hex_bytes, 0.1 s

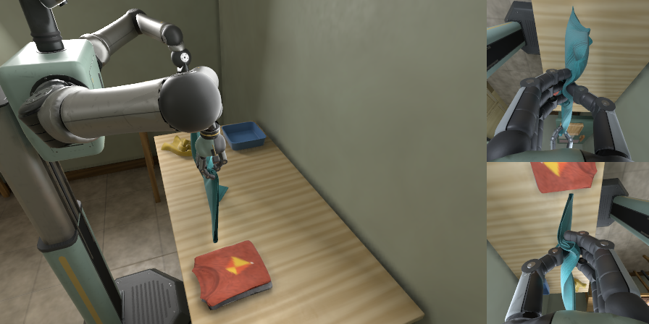R -101 548 738, -3 100 9, -94 1 -34, 1, tips 0 -5 143, 23 4 145, 0 13 148, -23 4 144. L -215 508 1058, 9 97 -21, 94 -1 34, 1, tips 0 6 142, 23 -5 145, 0 -13 147, -23 -6 145. Base. Camera 897, 0 57 82, 100 0 0

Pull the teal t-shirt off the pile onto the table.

7F38507548037DF801FEC8008008008008008008008008008008008007D37AD7448037ED7FEFFF800800800800800800800800800800800800800800800
